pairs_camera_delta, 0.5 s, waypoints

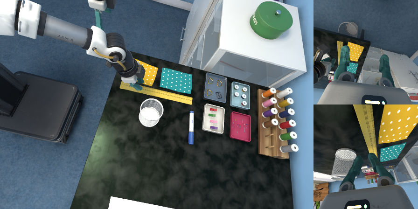R -65 -77 660, 27 42 87, 18 -91 38, 13. L -181 -293 600, -15 35 92, 20 -91 38, 72. Camera 678, 15 -35 -92

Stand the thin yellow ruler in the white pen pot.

R: position x=+9 y=+3 z=+59 rotation rx=-0.8 ry=+4.7 rz=-2.1 | L: position x=+0 y=+1 z=+0
